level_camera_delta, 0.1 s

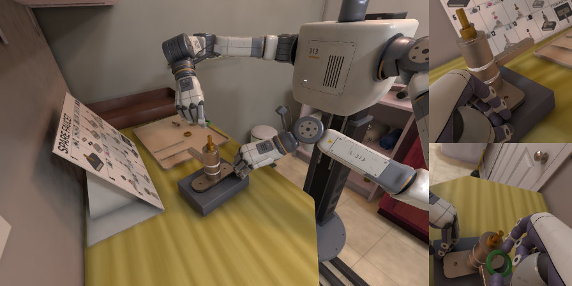R -45 260 507, 20 98 2, 7 0 -100, 17, tips 17 24 107, 17 68 108, 6 44 67, -10 42 59, -21 40 53. L 60 401 485, -35 89 29, 92 26 30, 5, tips 15 -37 124, 21 -57 125, 4 -57 126, -12 -57 122, -28 -59 109. Base. Camera 1314, -3 54 84, 100 6 0

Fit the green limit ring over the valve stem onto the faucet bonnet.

R512493458500491500485t499502499i500495498m500500499r500500500l500500500 L502507500501500498501t500500501i500500500m500500500r500504499l500500500 B500500500
